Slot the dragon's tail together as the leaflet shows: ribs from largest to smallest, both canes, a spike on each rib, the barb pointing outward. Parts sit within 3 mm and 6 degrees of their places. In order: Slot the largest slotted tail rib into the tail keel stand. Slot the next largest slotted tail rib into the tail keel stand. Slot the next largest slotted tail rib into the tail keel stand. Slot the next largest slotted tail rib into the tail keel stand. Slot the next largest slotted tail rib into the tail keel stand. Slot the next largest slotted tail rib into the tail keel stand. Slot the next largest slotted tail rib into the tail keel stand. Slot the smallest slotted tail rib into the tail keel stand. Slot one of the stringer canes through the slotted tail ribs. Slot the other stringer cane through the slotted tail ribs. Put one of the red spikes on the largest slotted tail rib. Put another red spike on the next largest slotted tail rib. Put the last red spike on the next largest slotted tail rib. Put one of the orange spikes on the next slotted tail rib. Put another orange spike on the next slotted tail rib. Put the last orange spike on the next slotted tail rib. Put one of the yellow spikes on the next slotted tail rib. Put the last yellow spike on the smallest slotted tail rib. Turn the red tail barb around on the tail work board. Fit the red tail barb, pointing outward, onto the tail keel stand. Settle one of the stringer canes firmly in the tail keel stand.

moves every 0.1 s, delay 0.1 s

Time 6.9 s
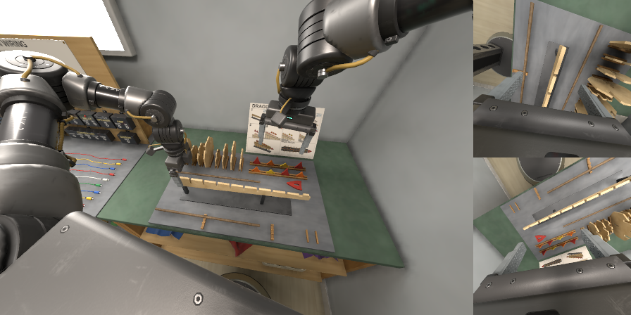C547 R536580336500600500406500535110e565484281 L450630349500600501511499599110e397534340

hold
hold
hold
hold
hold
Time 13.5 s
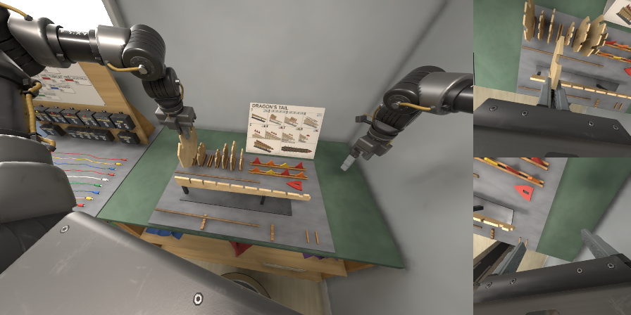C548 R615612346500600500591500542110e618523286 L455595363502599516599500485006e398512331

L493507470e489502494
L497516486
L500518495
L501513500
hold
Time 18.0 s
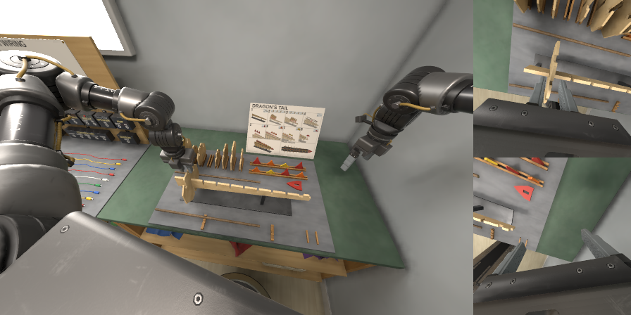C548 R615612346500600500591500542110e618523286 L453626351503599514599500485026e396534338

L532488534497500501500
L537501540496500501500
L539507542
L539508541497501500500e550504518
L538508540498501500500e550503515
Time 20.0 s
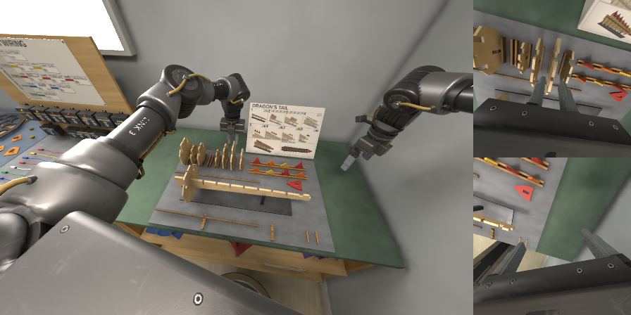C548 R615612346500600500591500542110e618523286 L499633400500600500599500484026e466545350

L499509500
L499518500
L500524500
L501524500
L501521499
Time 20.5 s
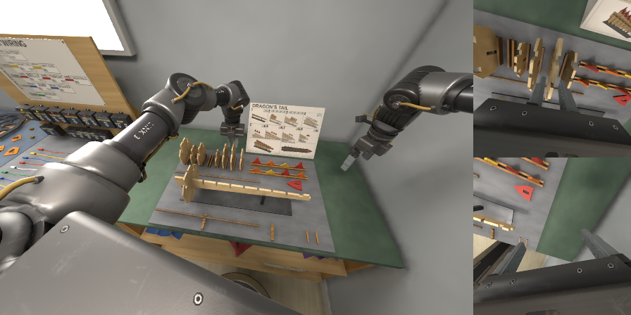C548 R615612346500600500591500542110e618523286 L499641400500600500599500484026e468549349

L500516499
L500512499
L500506500
hold
hold
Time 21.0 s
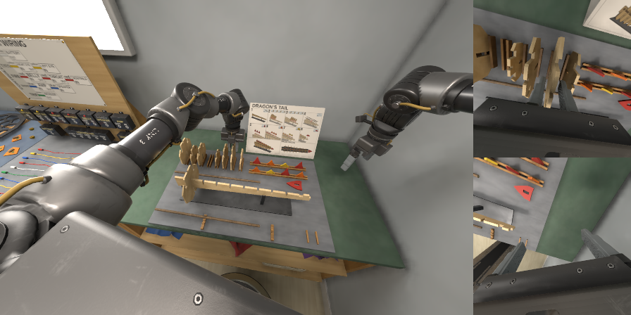C548 R615612346500600500591500542110e618523286 L499647400500600500599500484026e469555349

L500500500500500500474
hold
hold
hold
hold
hold
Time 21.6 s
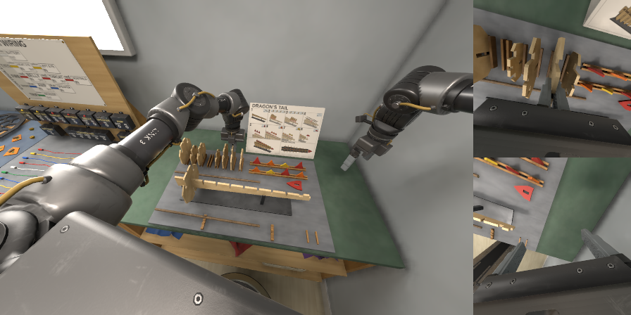C548 R615612346500600500591500542110e618523286 L499647400500600500599500484006e469555349

L500498500
L500493500
L500485500
L500471500
L500457499
L500446499
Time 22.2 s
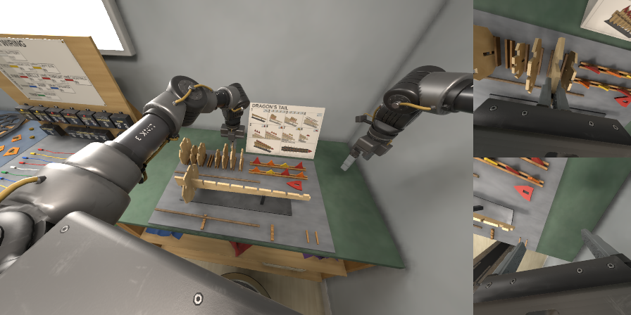C548 R615612346500600500591500542110e618523286 L499640400500600500599500484006e468551349

L499442498
L496441494
L492444488
L486450477e463458497
L479459467e453456494
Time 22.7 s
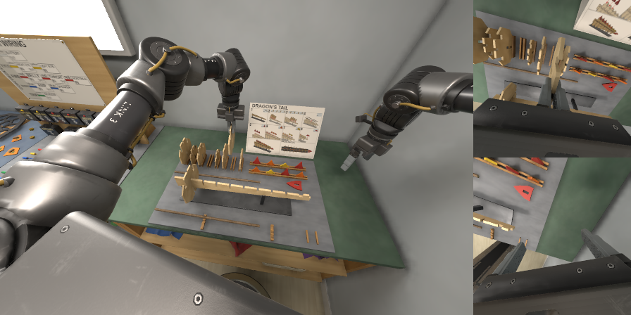C548 R615612346500600500591500542110e618523286 L497612397500600500599500484006e461532349

L473469457e445461492
L470477452e443472491
L469485450e447476488
L469490450e451480486
L469492449e453486486
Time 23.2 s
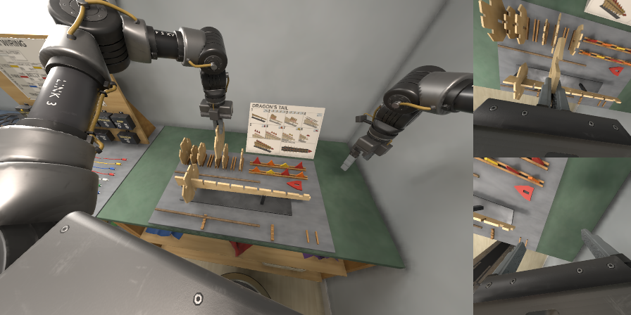C548 R615612346500600500591500542110e619523286 L484599376500600501599500484006e435514345

L470492449e454492486
L469493449e457493485
L470495452
L477504463
L487514477
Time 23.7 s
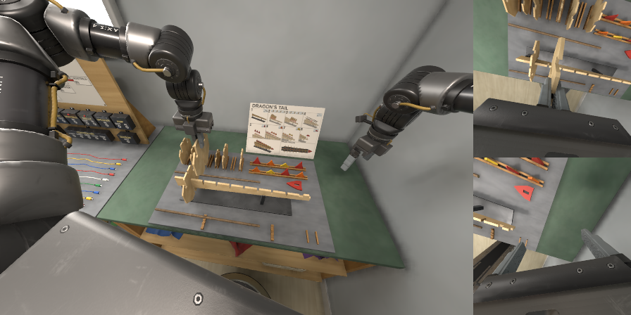C548 R615612346500600500591500542110e618523286 L469596352500600501599500484006e413509338

L495518490
L499516497
L500510500
hold
hold
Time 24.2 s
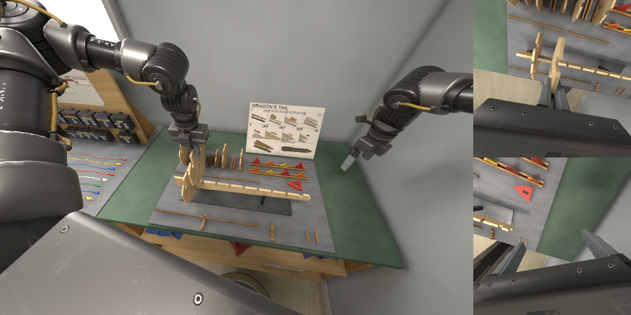C548 R615612346500600500591500542110e618523286 L466603348500600500599500484006e409513338

hold
hold
L501507500
L501514500
L500520500
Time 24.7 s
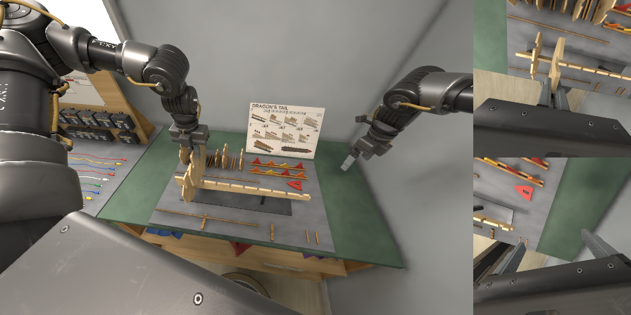C548 R615612346500600500591500542110e618523286 L467604348500600500599500484006e409514339

L499521500
L499520500
L500518499
L500522500
L500529500e506516507
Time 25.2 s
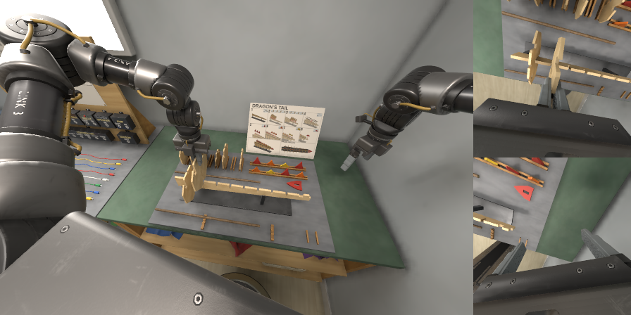C548 R615612346500600500591500542110e618523286 L467614348500600500599500484006e411520342

L500535500
L500536500
L500530500
L500521499
L500515499
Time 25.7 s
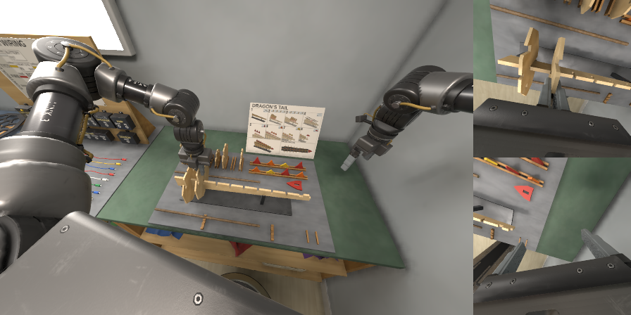C548 R615612346500600500591500542110e618523286 L466630348500600500599500484006e413530345

L500513499
L500514500
L500516500
L500515500
L500513500
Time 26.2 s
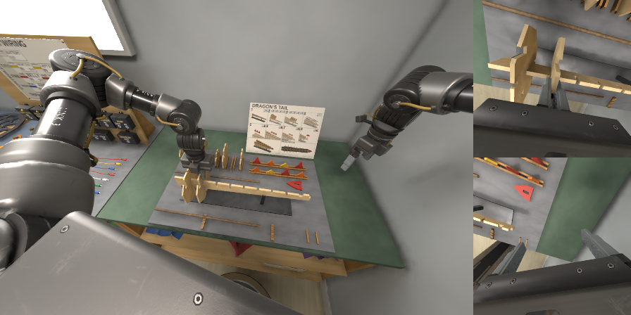C548 R615612346500600500591500542110e618523286 L466638348500600500599500484006e414536347

L500507500
hold
hold
hold
L500502499500500500520
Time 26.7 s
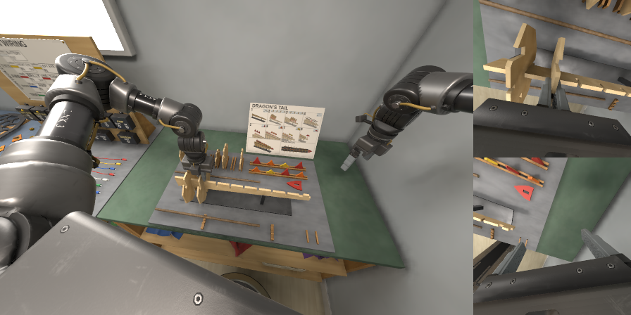C548 R615612346500600500591500542110e618523286 L466640348500600500599500484006e415538348

hold
hold
L500502500
hold
hold
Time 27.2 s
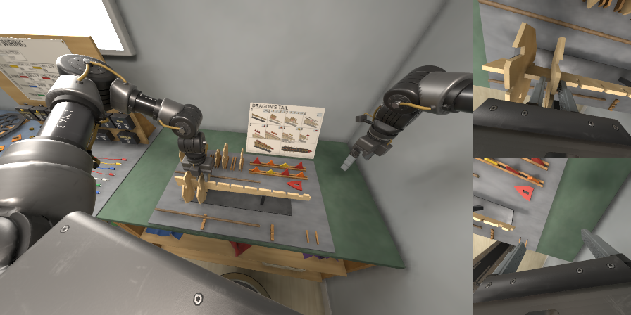C548 R615612346500600500591500542110e618523286 L467640348500600500599500484026e415538347

L500498499
L500493499
L500486500e499487498
L500472500
L499461502
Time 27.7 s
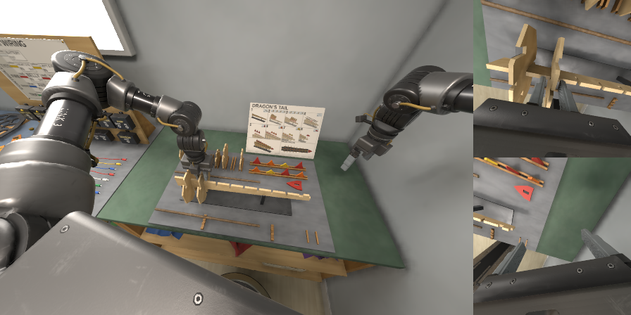C548 R615612346500600500591500542110e618523286 L466637348500600500599500484026e415537347

L493458512502500500500
L486465524503500500500
L478482537503500500500
L473497546503500499500
L470507551503500500500e485506495
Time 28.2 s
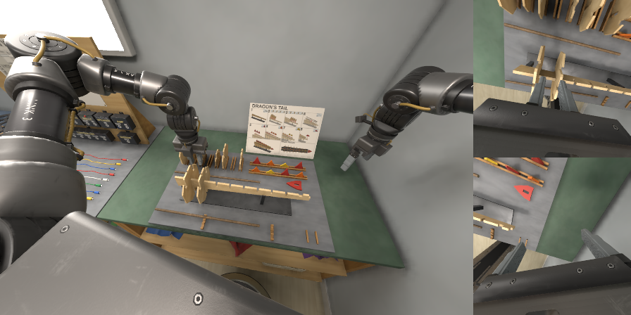C548 R615612346500600500591500542110e618523287 L460622359501600504599500484026e408527343

L470509551503500500500
L471509550504500500500e491515499
L471509549504500500500
L470509549504500500500
L470509551504500499500
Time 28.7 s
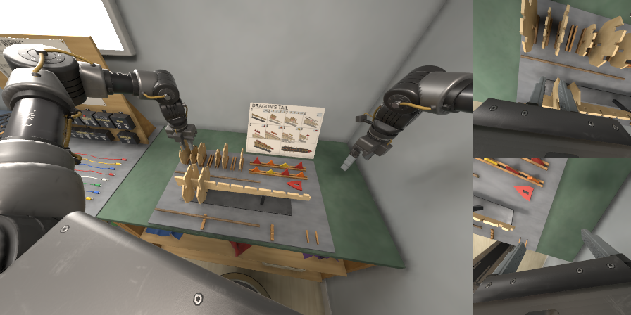C548 R615612346500600500591500542110e618523286 L446626383501600509599500484026e402532341

L470509552504500499500
L471511550504500500500e510519508
L474513545504500500500e515520510
L480517535503500500500
L488518521
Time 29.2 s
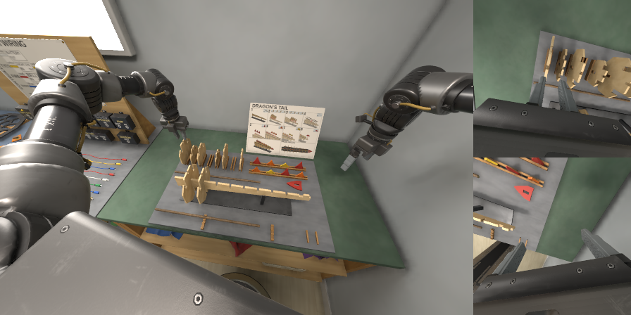C548 R615612346500600500591500542110e618523286 L432631407503599513599499484026e406539344

L496516509
L500510501
L501504500
L501501500501500500500
L500500500
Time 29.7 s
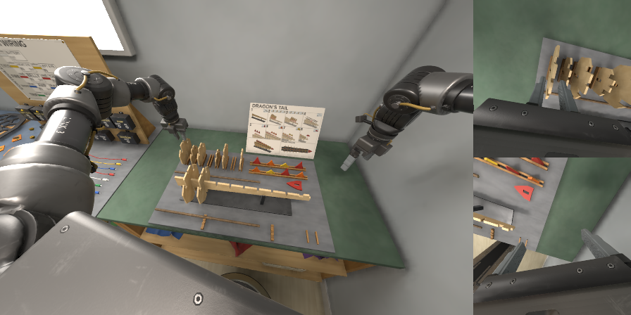C548 R615612346500600500591500542110e618523286 L430636410503599515599500484026e410544346

hold
hold
L501504500
L501509500
L501517499
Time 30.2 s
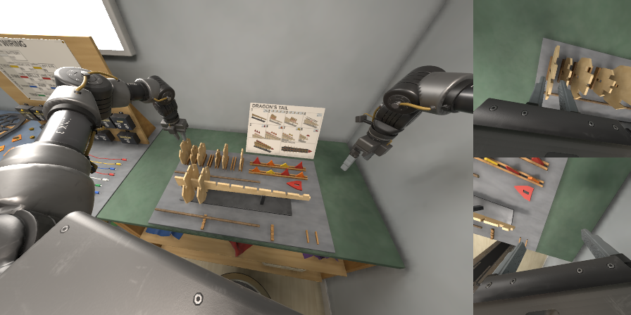C548 R615612346500600500591500542110e618523286 L431638410503599515599500484026e409544346

L500523499
L500524500
R500500500 L500521500
L500516500
L500512499
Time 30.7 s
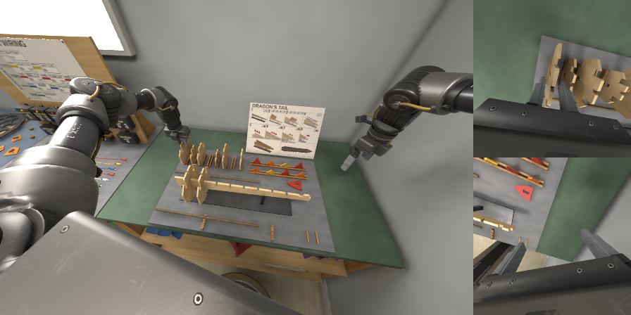C548 R615612346500600500591500542110e618523286 L431648410503599515599500484026e411551347

hold
hold
L500500500
L500500500500500500474
hold
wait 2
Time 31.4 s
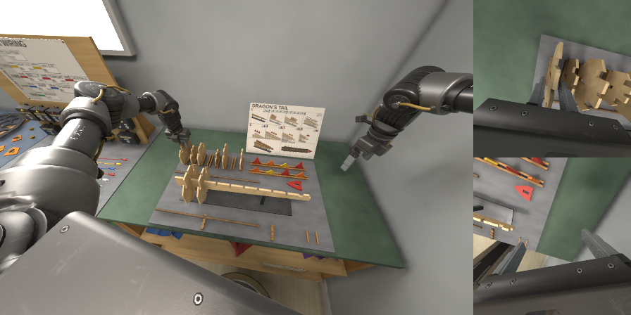C548 R615612346500600500591500542110e618523286 L431650410503599515599500484022e412553347

hold
hold
L500496500
L500490500
L500478500
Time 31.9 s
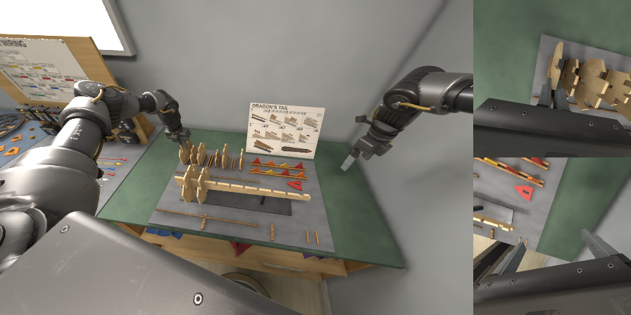C548 R615612346500600500591500542110e618523286 L431649410503599515599500484006e412553347

L500464499
L500452499
L500445499
L502442497
L505442493
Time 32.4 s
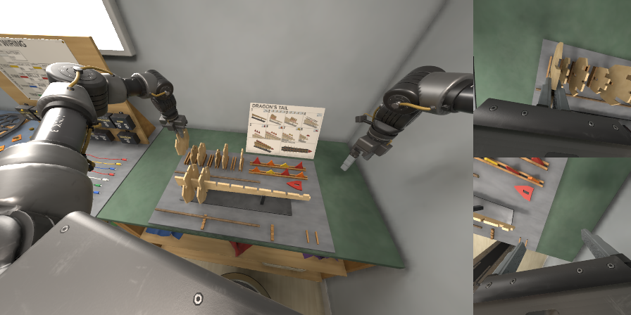C548 R615612346500600500591500542110e618523286 L431629410503599516599500484006e408542345

L511446486e494465491
L519452477
L525459468
L529467462
L533473459e494479490
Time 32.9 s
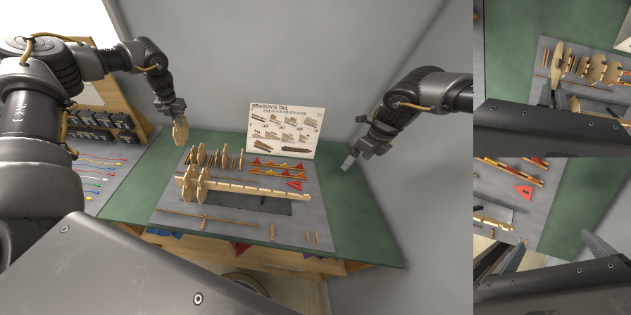C548 R615612346500600500591500542110e618523286 L439605400502599516599500484006e404526340

L535479457e500478492
L536483456e503478493
L536485455e508476494
L536486454e511477495
L536486454e514480497
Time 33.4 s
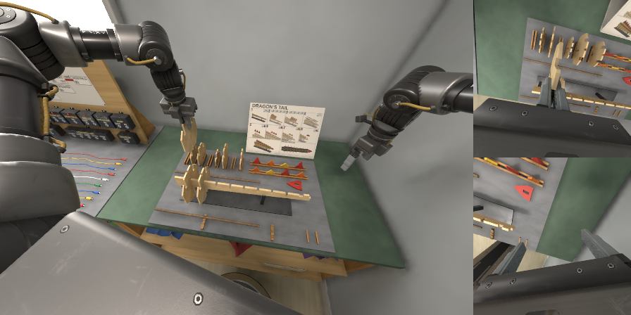C548 R615612346500600500591500542110e618523286 L455595379502599516599500484006e403516336

L537485454e517481499
L536485455e523473496
L536488455e527472496
L537492453e530477498
L534504458
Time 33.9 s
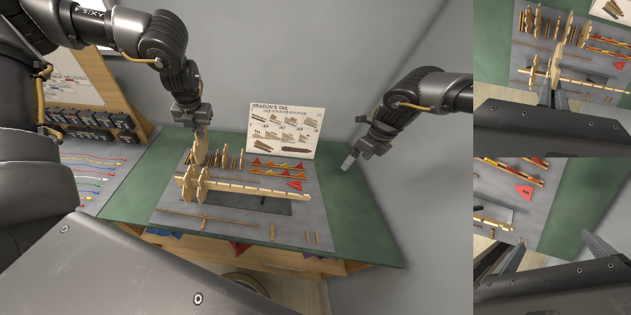C548 R615612346500600500591500542110e618523286 L473589357502599516599500484006e412504334

L525523469
L515536481
L506539491
L501531498
L500523499
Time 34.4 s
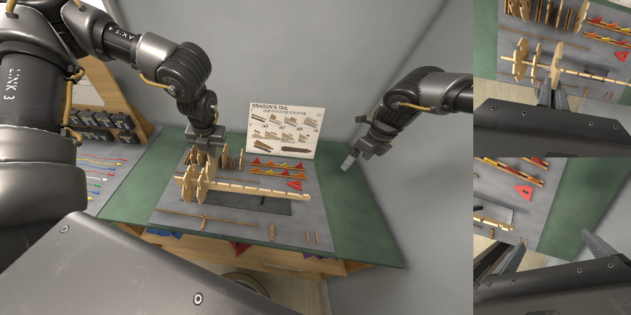C548 R615612346500600500591500542110e618523286 L481601346502599515599500484006e424506339

L500513499
hold
L500501499
hold
hold
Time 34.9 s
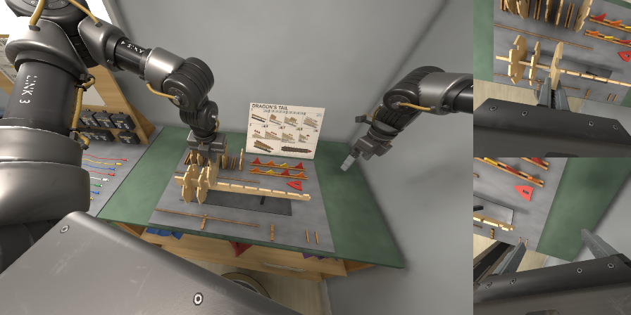C548 R615612346500600500591500542110e618523286 L481606346503599515599500484006e425511342

L500506500
L500512500
L500519500
L500521500
L499520500
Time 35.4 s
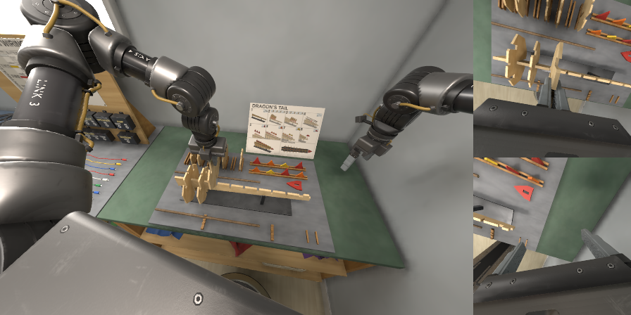C548 R615612346500600500591500542110e618523286 L481612346502599515599500484006e426514344

L500517500
L500520500
L500526499
L500533500
L500534500
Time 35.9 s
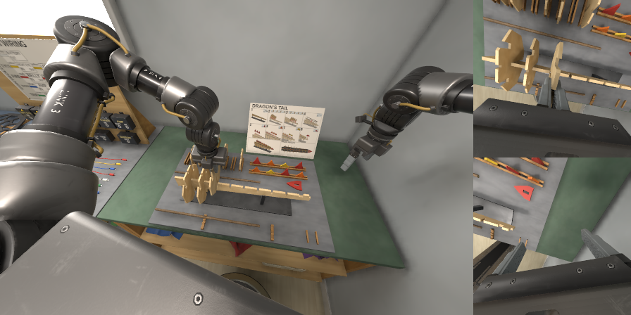C548 R615612346500600500591500542110e618523286 L481623346502599515599500484006e428522347

L500529500
L500521500
L500514500
L500512500
L500514500
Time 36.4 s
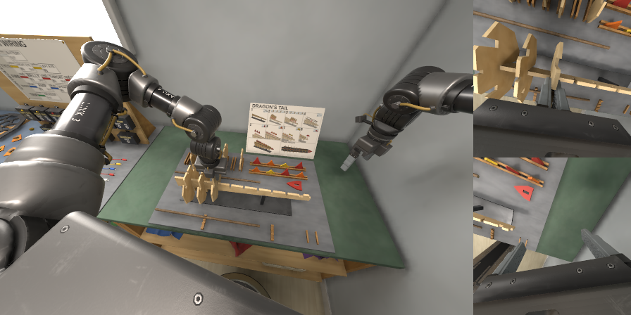C548 R615612346500600500591500542110e618523286 L481635346503599515599500484006e431533350

L500516500
L500515500
L500512500
L500507500
hold
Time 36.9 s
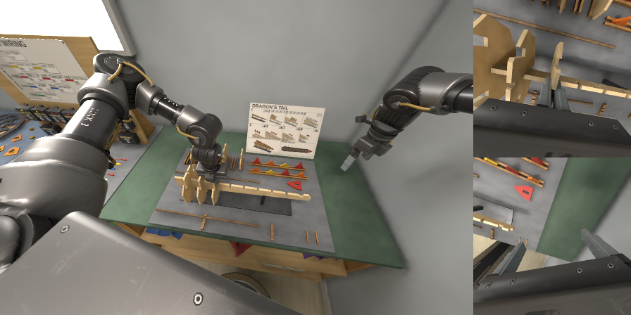C548 R615612346500600500591500542110e618523286 L481641346502599515599500484006e431539351

hold
hold
L500503500500500500520
hold
hold
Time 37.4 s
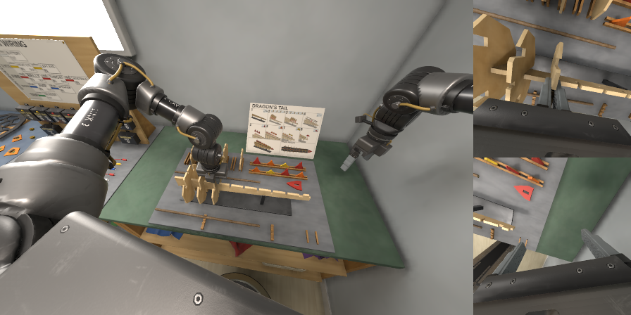C548 R615612346500600500591500542110e618523286 L481641346502599516599500484007e432539351

hold
L500498500
L499493499e500491499
L499486499
L500474499
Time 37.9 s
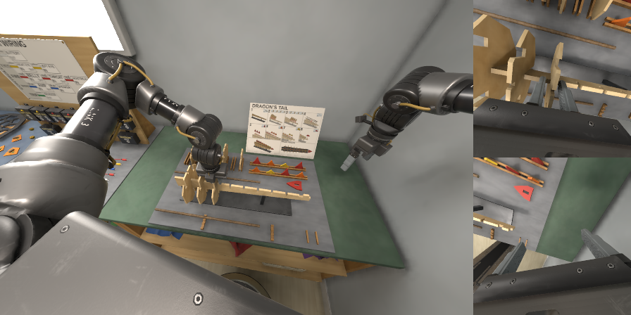C548 R615612346500600500591500542110e618523286 L481641346503599516599500484026e432539351

L501465502499500500500
L502467517497500501500
L503477534496500501500
L505490548496499501500
L506499553496500500500e506501501
